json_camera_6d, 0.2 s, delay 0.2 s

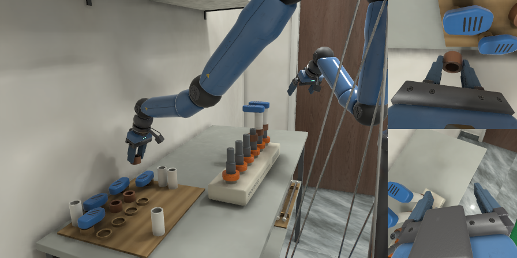R 485 -173 1403, -10 50 86, 98 -10 17, 94. L -233 113 1236, -25 85 47, -60 24 -76, 41. Base. Camera 542, -5 -96 -27
{"right": {"position": [0.485, -0.173, 1.403], "rotation": [-0.170, -0.859, 0.483, 0.980, -0.095, 0.174], "gripper": 0.094}, "left": {"position": [-0.233, 0.113, 1.236], "rotation": [0.759, 0.472, -0.448, -0.601, 0.244, -0.761], "gripper": 0.041}, "base": [0.000, 0.000, 0.000]}

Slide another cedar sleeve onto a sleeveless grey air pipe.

{"right": {"position": [0.486, -0.173, 1.403], "rotation": [-0.169, -0.859, 0.483, 0.980, -0.095, 0.174], "gripper": 0.094}, "left": {"position": [-0.204, 0.082, 1.227], "rotation": [0.756, 0.476, -0.449, -0.602, 0.237, -0.763], "gripper": 0.031}, "base": [0.000, 0.000, 0.000]}
